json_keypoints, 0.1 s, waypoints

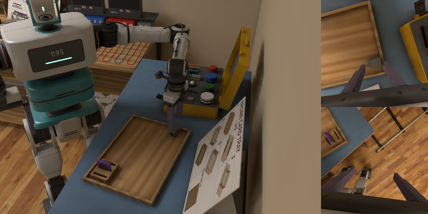R 372 -236 219, 0 0 -100, 0 -100 0, 128. L 415 367 75, 0 0 -100, -53 85 0, 62. Base. Camera 1299 -187 934, -70 38 -60, 48 88 0
{"right": {"points": [371.9, -236.3, 338.6, 372.0, -162.2, 218.6, 371.9, -310.2, 218.5]}, "left": {"points": [415.1, 367.2, 195.4, 393.3, 402.1, 75.4, 436.8, 332.8, 75.3]}, "base": [0.0, 0.0, 0.000]}

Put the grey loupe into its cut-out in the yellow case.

{"right": {"points": [371.9, -236.4, 338.6, 372.0, -162.3, 218.7, 371.8, -310.3, 218.6]}, "left": {"points": [415.4, 367.9, 165.4, 393.3, 402.7, 45.4, 437.9, 333.4, 45.3]}, "base": [0.0, 0.0, -0.001]}
